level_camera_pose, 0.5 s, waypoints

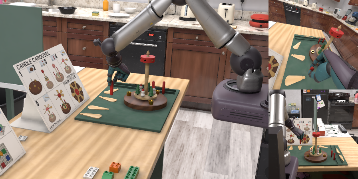R -72 547 1638, -28 94 20, 66 4 75, 5, tips 15 29 124, 17 53 125, 6 44 67, -10 41 60, -22 40 54. Base. Camera 689, 1 33 94, 100 -4 0
R482637659472594520566504575005t500500500i500500500m500500500r500500500l500500500 B500500500

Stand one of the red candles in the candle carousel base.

R514634664477595522574502567000t501509498i501492497m500500496r500502497l500501498
